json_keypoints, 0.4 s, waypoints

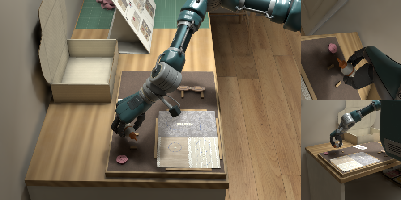R 637 27 859, 18 -23 -96, 86 50 4, 28, tips 15 24 124, 24 67 125, 6 68 125, -10 41 58, -21 40 53. Base. Camera 507 1067 1833, 4 -77 -63, -100 -3 -3
{"arm": {"points": [616.0, 54.1, 973.5, 616.2, 14.6, 857.7, 657.9, 38.8, 859.6], "thumb": [15.1, 24.3, 124.5], "index": [23.8, 67.1, 125.3], "middle": [6.3, 68.1, 125.2], "ring": [-9.6, 40.9, 57.7], "little": [-21.4, 40.4, 52.5]}, "base": [0.0, 0.0, 0.000]}

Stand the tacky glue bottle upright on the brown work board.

{"arm": {"points": [616.3, 0.1, 988.6, 621.0, 6.4, 867.7, 652.5, 15.4, 874.0], "thumb": [16.1, 38.9, 121.3], "index": [22.7, 59.5, 123.5], "middle": [6.0, 61.4, 123.1], "ring": [-10.6, 41.9, 56.7], "little": [-21.1, 40.6, 52.3]}}
